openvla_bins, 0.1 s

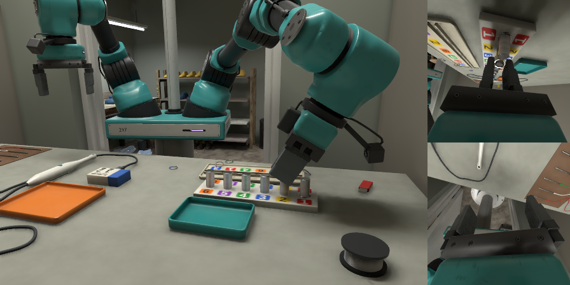R -356 -128 716, 2 97 25, -98 6 -17, 94. L 114 46 478, -46 82 35, -30 23 -93, 19. Camera 217, -2 -97 -25

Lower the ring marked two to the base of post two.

128 128 128 128 128 128 255 128 127 128 128 128 128 35
